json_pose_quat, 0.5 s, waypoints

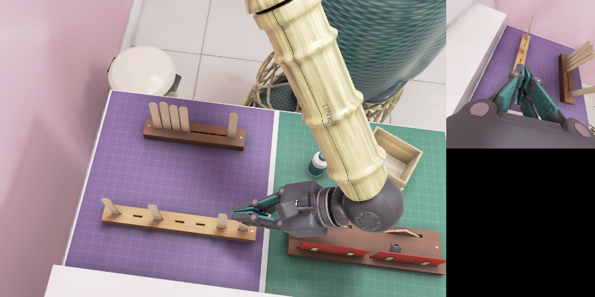R 598 143 145, 44 -62 -65, -81 -58 0, 1. Camera 793 230 899, -32 -25 -91, -67 74 3
{"arm": {"position": [0.598, 0.143, 0.145], "rotation": [0.192, 0.808, -0.414, 0.373], "gripper": 0.001}}

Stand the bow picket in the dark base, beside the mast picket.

{"arm": {"position": [0.590, 0.116, 0.184], "gripper": 0.000}}
